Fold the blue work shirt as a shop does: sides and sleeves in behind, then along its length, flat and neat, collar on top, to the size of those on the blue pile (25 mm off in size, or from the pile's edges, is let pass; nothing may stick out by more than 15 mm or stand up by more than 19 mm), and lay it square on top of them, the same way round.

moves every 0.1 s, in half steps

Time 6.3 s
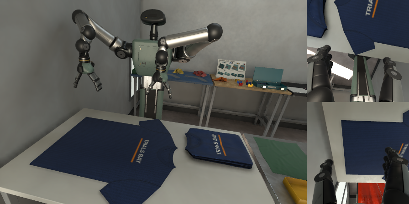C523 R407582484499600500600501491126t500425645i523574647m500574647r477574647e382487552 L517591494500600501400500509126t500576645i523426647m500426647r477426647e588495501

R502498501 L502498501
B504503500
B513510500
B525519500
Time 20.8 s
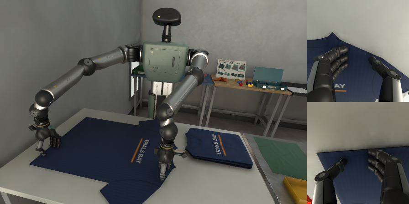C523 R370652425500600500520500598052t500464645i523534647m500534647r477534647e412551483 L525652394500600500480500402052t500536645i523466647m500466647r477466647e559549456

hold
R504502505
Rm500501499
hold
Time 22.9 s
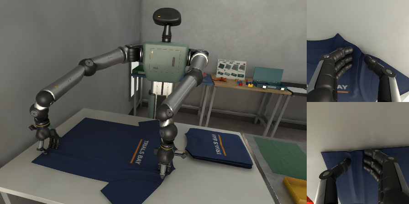C523 R370652425500600500520500598029t500475645i523524646m500522647r477521647e412552483 L525653395500600500480500402028t500524645i523479646m500479646r477479646e558550456

Rt500505500m500495500r500494499 Li500505500m500504500r500505500
Rt500505500i500496500m500495500r500494499 Lt500494500i500505500m500504500r500505500
Rt500505500i500496501m500495500r500494500 Lt500494500i500505500m500504500r500505500
Rt500505500i500496501m500495500 Lt500494500i500505500m500504500r500505500
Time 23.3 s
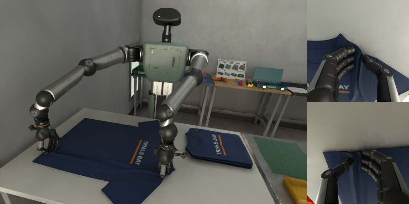C523 R370652425500600500520500598019t500480645i523520646m500517646r477516647e412552483 L525653395500600500480500402017t500518645i523484647m500483646r477484646e558550456

Rt500505500i500496500m500495500r500495500 Lt500494500i500505500m500504500r500505500
Rt500505500i500495500m500495500r500494500 Lt500494500i500505500m500504500r500505500
Rt500505500i500496500m500495500r500494500 Lt500494500i500505500m500504500r500505500
Rt500505500i500496501m500495500r500494500 Lt500494500i500505500m500504500r500505500
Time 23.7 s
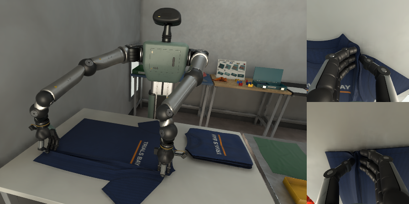C523 R370652425500600500520500598008t500485645i523514646m500511646r477510647e412552483 L525653395500600500480500402008t500512645i523489647m500487646r477488647e558550456

Rt500504500i500496500m500495500r500494499 Lt500494500i500505500m500505500r500505500
Rt500504500i500496500m500495500r500494499 Lt500494500i500506500m500505500r500506500
Rt500505500i500496500m500495500r500494500 Lt500499500i500506500m500506500r500506500
Rt500501500i500496501m500494500 Lt500500499i500506499m500507499r500507499
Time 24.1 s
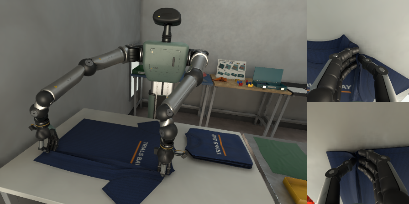C523 R370652425500600500520500598004t500487645i523510646m500509647r477505647e412551483 L525653395500600500480500402004t500511646i523495647m500489648r477493648e558550456

Rt500500499i500496501m500499500r500494500 Li500506499m500507499r500507499
Rt500500499i500495500m500499499r500495499 Lm500508499r500507499
Ri500494500 Lt500492497i500502499m500504498r500504498
R505506503t500501500i500495500 Lt500482492i500506497m500509496r500508496
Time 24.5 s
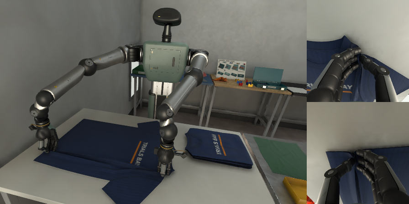C523 R370652425500600500520500598005t500485645i523505647m500508647r477502647e412552483 L525653395500600500480500402003t500512646i523499646m500492647r477497647e558550456

Ri500495500 Lt500473486i500510494m500513493r500512493
Rt500506498i500498499m500497499r500495498 Lt500473484i500511494m500515493r500512493
Rt500515494i500493497m500492497r500490496 Lt500474485i500507496
Rt500523488i500489494m500487494r500486493
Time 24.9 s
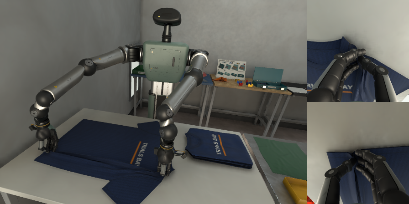C523 R370652425500600500520500598002t500488644i523502646m500507646r477499646e412551483 L525653395500600500480500402001t500509645i523509641m500490647r477499645e558550456

Rt500524487i500488494m500486494r500486493
hold
Ri500495497
Rr500491495
Ri500498499
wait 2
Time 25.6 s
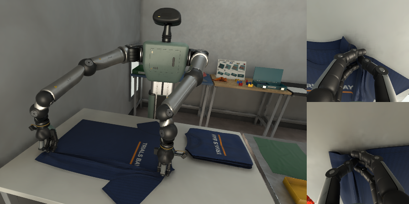C523 R370652425500600500520500598000t500490643i523493641m500508647r477496645e412551483 L525653395500600500480500402001t500508645i523510640m500489647r477499645e558550456

R504500505 L505498505
R502492506498500501500 L505492505
R502480508 L505480505496500501500
R500468508496500501500t500516491 L506468507494500502500
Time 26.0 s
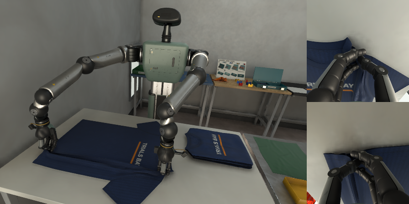C523 R369650425500600499520501598000t500499639i523492641m500508647r477489641e409549485 L525650395500600498480498402001t500508645i523510640m500489647r477499645e562548455

R502454508494500502500t500511494i500499500m500485493r500497498 L508456506494500502500
R502444508492500502500i500499500 L508448506494500502500
R500442508490500503500i500499500 L506442507492500502500t500477486
R502442508490500503500m500483492 L504444507490500503500
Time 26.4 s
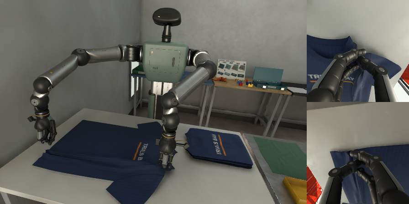C523 R369639426498600493520508598000t500501638i523491641m500509648r477488640e400540494 L526640395499600493480493402001t500507645i523510640m500489647r477499645e572538452

R502442508488500501500i500499500 L504444505488500501500
R502444508488500501500i500501500r500504500 L504446507490500501500
R502444508490500503500t500510495 L502446508490500503500
R502446506492500502500 L504448507490500503500
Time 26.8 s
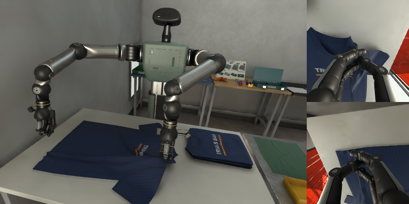C523 R369629427497599485520515597000t500501639i523491641m500509648r477490640e392533505 L526629396498599485480485403001t500507645i523510640m500489647r477499645e581530452

R502454506492500502500t500508496i500502501m500484493r500503502 L504456505492500502500
R502464506492500502500t500501499i500504502m500487495r500505503 L504466505494500502500
R504476505t500495502i500507504m500491497r500507504 L501474504496500501500
R503484503498500501500t500489504i500509504m500494498r500509504 L503484503496500501500
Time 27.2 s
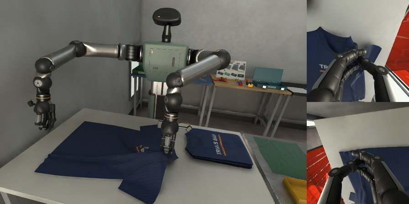C523 R369621427496598480520520596000t500498640i523497644m500509648r477497643e389530511 L526621396496598480480480404001t500507645i523510640m500489647r477499645e585525452

R502490501i500507503m500496498r500507503 L502492501
hold
Rm500497499
Rt500506497i500497499m500493498r500497499 L503498503
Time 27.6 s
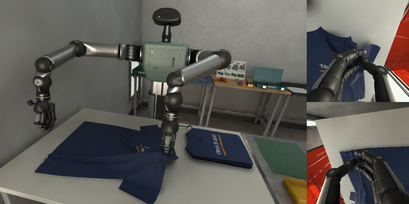C523 R369620427496598480520520596000t500491643i523502646m500507647r477502646e389530511 L526621396496598480480479404001t500507645i523510640m500489647r477499645e586524452

Rt500515492i500492496m500489495r500492496
Rt500519489i500490495m500487494r500490495
R502498501t500512493i500495497m500490495r500495497
Rt500503498i500502501m500493497r500502501 L502500499
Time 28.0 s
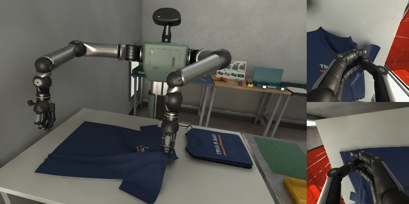C523 R369620427496598480520520596000t500497640i523493641m500508647r477493641e389530511 L526621396496598480480479404001t500507645i523510640m500489647r477499645e586524452

Rt500496502i500507504m500496499r500507504
Rt500492502i500508504m500498499r500508504
Rt500494502
hold
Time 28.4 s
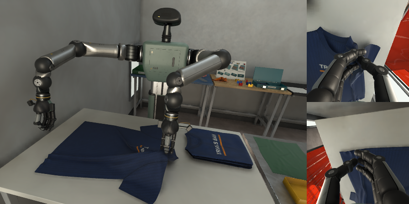C523 R369620427496598480520520596000t500491642i523501645m500507647r477501645e389530511 L526621396496598480480479404001t500507645i523510640m500489647r477499645e586524452

Rt500507497i500497499m500494498r500497499
Rt500517491i500492496m500489495r500492496
R502500501t500495502i500503501m500500501r500503501 L503496503
R502506501t500495503e504508493 Le496508499
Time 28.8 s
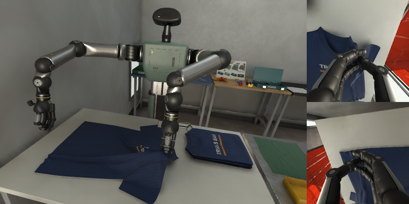C523 R369621427496598480520520596000t500492642i523499644m500507648r477499644e389530511 L526620396496598480480479404001t500507645i523510640m500489647r477499645e586524452

R503514503e502518493 Le496512501
R503522503t500498502e503526495 Le494514502
R502528501t500500501m500499499e502532493 L501496502e495516504
R502532501t500501501e504536493 Le497518503
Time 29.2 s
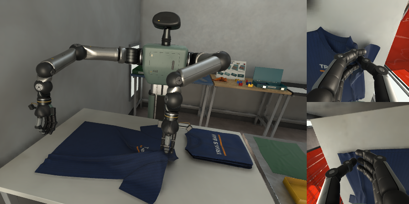C523 R369627427496598480520520596000t500489644i523504646m500505647r477504646e389535511 L526621396496598480480479404001t500507645i523510640m500489647r477499645e586527453

R501532502t500502500e502538493 Le497518503
R501532504t500503500e502536493 Le495518504
R503532503t500503500e503536495 Le495520504
R502524501t500504500m500498499e502530493 L503498503e495516504
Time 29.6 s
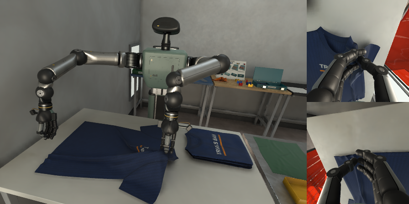C523 R369634427496598480520520596000t500491645i523504646m500506647r477504646e389543511 L526621396496598480480479404001t500507645i523510640m500489647r477499645e587530453

R502518501t500502500i500499500m500497499r500499500e504524493 Le494514502
R502510501t500511495i500494498m500491497r500494498
Rt500506497i500497499m500494498r500497499
Rt500502499i500501500m500496498r500501500
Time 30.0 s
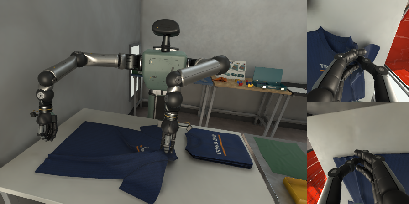C523 R369637427496598480520520596000t500493644i523500645m500506648r477500645e389546511 L526620396496598480480479404001t500507644i523510640m500489647r477499645e587531454

Ri500502501m500496498r500502501
hold
Rt500501499
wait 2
R504496501t500501499i500501500m500498499r500501500
R506498498t500490501i500512502m500509501r500512502
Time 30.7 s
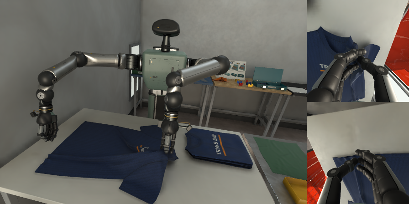C523 R369637427496598480520520596000t500491644i523503646m500506647r477503646e389546511 L526621396496598480480479404001t500507644i523510640m500489647r477499645e587531454

R511498495502500499500t500480502i500523502m500522501r500523502
R514498492504500499500t500469501i500535500m500527500r500535500
R515500488506500498500t500474500i500527499m500520499r500527499
R517502487506500498500i500517498m500517498r500517498
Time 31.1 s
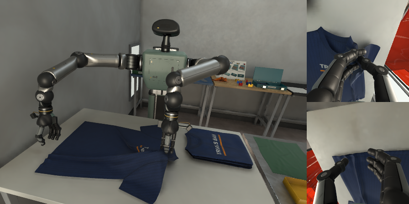C523 R372637424497599483520517596050t500464646i523535647m500532647r477535647e391546506 L526621396496598480480479404001t500507644i523510640m500489647r477499645e587531454

R517504487508500498500i500507499m500510499r500507499
R517504487508500500500
R517506485506500500500
R517506487506500498500
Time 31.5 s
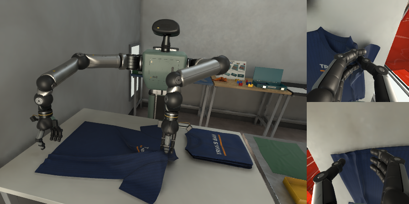C523 R375639421498599489520512597063t500459645i523539646m500539647r477539647e396546498 L526621396496598480480479404001t500507644i523510640m500489647r477499645e587531454

R516506489508500498500
R516508489508500498500
R515510488508500500500
R513510488506500500500
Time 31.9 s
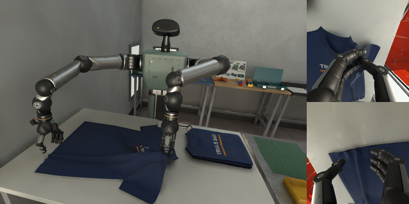C523 R378641417499600495520505598063t500459645i523539646m500540647r477539647e404548489 L526621396496598480480479404001t500507644i523510640m500489647r477499645e587531454

R512510491506500498500
R512510492508500498500
R512512492506500498500
R512514492504502501500
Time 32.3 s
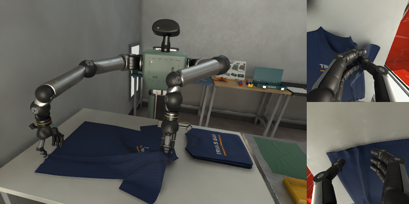C523 R379644415500600499520501598063t500459645i523539646m500540647r477539647e414553480 L526621396496598480480479404001t500507644i523510640m500489647r477499645e587531454

R510518497506502500500
R511516495
R511514493502500499500
R507516502504500499500
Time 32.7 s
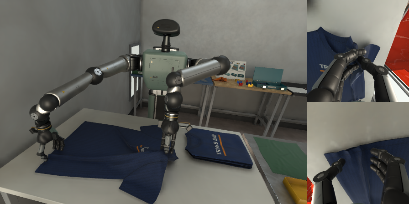C523 R380648412501600503520497598063t500459645i523539646m500540647r477539647e424560474 L526621396496598480480479404001t500507644i523510640m500489647r477499645e587531454

R504518507
R504518507
R504514505
R503510503
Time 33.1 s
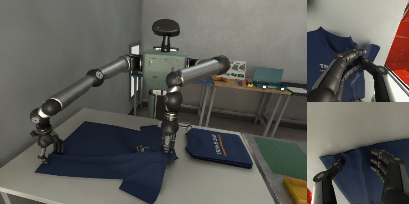C523 R381652413501600504520496598063t500459645i523539646m500540647r477539647e426563473 L526621396496598480480479404001t500507644i523510640m500489647r477499645e587531454

R504506505
R504506507
hold
Rt500498500
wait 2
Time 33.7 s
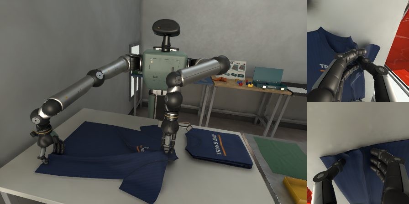C523 R380652412501600503520497598062t500460644i523540646m500540647r477539647e426564473 L526621396496598480480479404001t500507644i523510640m500489647r477499645e587531454

Rt500497501
Rt500503501i500497500m500496500r500497500
Rt500507500i500493500m500493500r500493500e499502502
R505506509t500510500i500490500m500490500r500490500
R505506511t500512500i500488500m500489500r500488500
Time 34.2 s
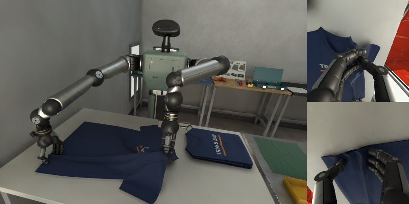C523 R380652412501600502520498598049t500465645i523533647m500532647r477532647e425563473 L526621396496598480480479404001t500507644i523510640m500489647r477499645e587532454

Rt500512500i500488500m500488500r500488500
Rt500512500i500488500m500488500r500488500
Rt500511500i500495500m500495500r500495500
Rt500504500i500495500m500495500r500495500
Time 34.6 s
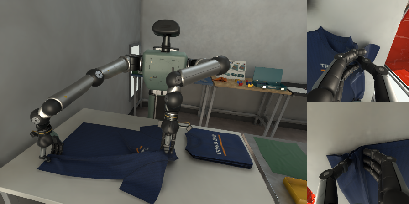C523 R380652412501600503520497598027t500477644i523522647m500522647r477521647e425563473 L526621396496598480480479404001t500507644i523510640m500489647r477499645e587532454

Rt500504501i500496500
Rt500503499i500497499m500497499r500497499
Rt500513496i500493498m500493498r500493498
Rt500520492i500489496m500489496r500489496
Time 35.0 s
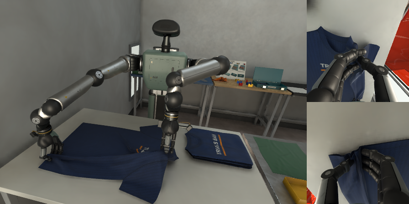C523 R380653412501600503520497598014t500484643i523517645m500516646r477516645e425563473 L526621396496598480480479404001t500507644i523510640m500489647r477499645e587532454

Rt500515494i500492497m500491497r500492497
Rt500507498i500495499m500495499r500495499
Rt500501501i500499501m500498500r500499501
Rt500498502i500501502m500499501r500501502
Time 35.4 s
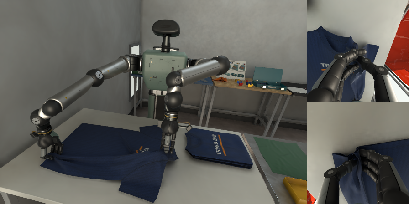C523 R381653413501600504520496598006t500489641i523512644m500513645r477511645e425563473 L526621396496598480480479404001t500507644i523510640m500489647r477499645e587532454

Rt500497502
hold
Rt500497502m500500501
Rt500497502i500502502r500501501
Rt500496502
hold
Rt500497501
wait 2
Rt500503499i500499499m500497499r500497499
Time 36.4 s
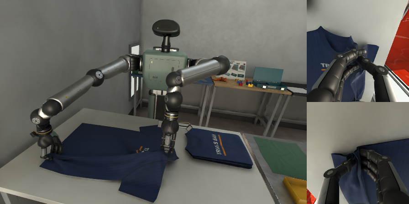C523 R381652413501600503520496598009t500486643i523512646m500513646r477513646e425563473 L526621396496598480480479404001t500507644i523510640m500489647r477499645e587532454

Rt500511496i500495498m500493498r500493498e506512500
Rt500519491i500490496m500488496r500489496
Rt500519490i500490496m500488495r500489495
Rt500518491i500491497r500490496e506510498
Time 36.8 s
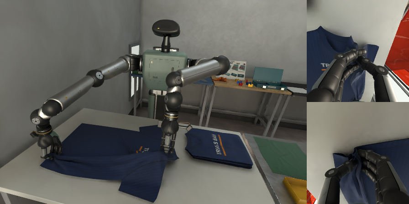C523 R381653412501600503520496598004t500490642i523507644m500512646r477507644e425564473 L526621396496598480480479404001t500507644i523510640m500489647r477499645e587532454

Rm500487496
R504500507
hold
Rt500518490i500493497m500486495
Rr500492497
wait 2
R504496507
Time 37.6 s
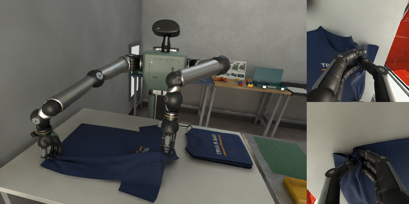C523 R381653413501600504520496598004t500491642i523506644m500512646r477506645e426564473 L526621396496598480480479404001t500507644i523510640m500489647r477499645e587532454

R502490508498500501500
R502478508496500501500
R503466510494500502500e476470511
R506454515494500502500e447448527
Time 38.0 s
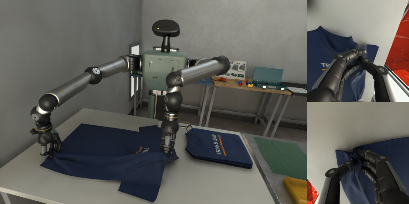C523 R380648413500600501520499598004t500491642i523505644m500513646r477505644e422560474 L526621396496598480480479404001t500507644i523510640m500489647r477499645e587532454

R505444517492500502500
R505440519488498503500
R504440522488498503500
R504442522488500503500
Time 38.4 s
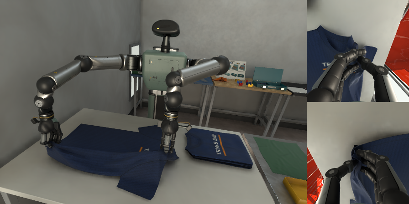C523 R381636416498600492520508598004t500491642i523505644m500513646r477505644e404547489 L526620396496598480480479404001t500507644i523510640m500489647r477499645e587532454

R503446520488500503500
R501446525488500501500
R499448527488500501500e465476553
R499456525490500503500e475476544
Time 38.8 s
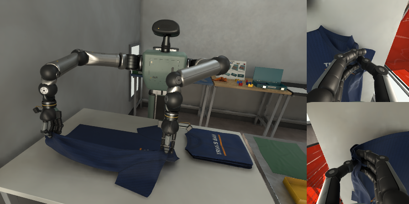C523 R381625421496598483520517596004t500491642i523505644m500512646r477505644e394542503 L526621396496598480480479404001t500507644i523510640m500489647r477499645e587532454

R501466520492500502500e482488534
R502476514
R501484510498500501500
hold
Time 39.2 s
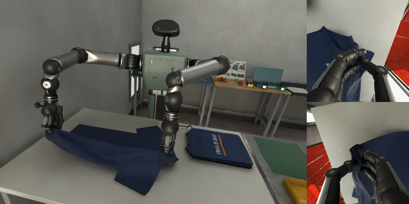C523 R381621423496598480520520596004t500491642i523505644m500512646r477505644e391540510 L526621396496598480480479404001t500507644i523510640m500489647r477499645e587532454

Lr500510495
hold
hold
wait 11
R501492504498500501500 L502494501
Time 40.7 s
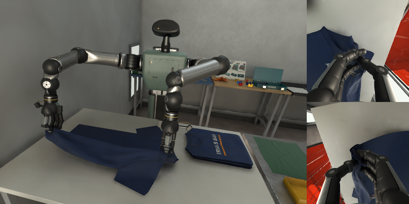C523 R381621423496598480520520596004t500491642i523505644m500512646r477505644e390540510 L526621396496598480480479404001t500507644i523510640m500489647r477499645e587532454

R499486504 L502488501498500501500
R498476507496500499500 L503478503496500501500
R496468507494500500500 L505470503494500502500
R494464508494500502500 L505464503494500502500
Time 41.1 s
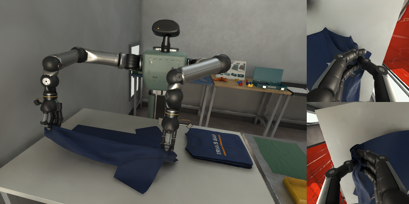C523 R379617424496597477520523595004t500491642i523505644m500512646r477505644e389539513 L526617396496597477480477405001t500507644i523510640m500489647r477499645e589530455

R494462508494500502500 L503462503494500502500
R492460508492500502500 L502462501494500502500
R492460508492500502500e498482515 L502462501494500502500e501470510
R494462508494500502500e499480513 L502462501494498502500e497462513
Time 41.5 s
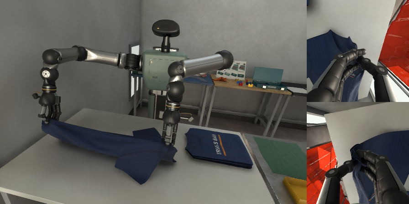C523 R378609425495596473520528594004t500491642i523505644m500512646r477505644e388537518 L526609396495596473480472406001t500507644i523510640m500489647r477499645e591524456

R494466508496500501500 L503468503494500502500e499472511
R495476505496500501500 L504476501
R499484502 L505486503498500501500
L502492501
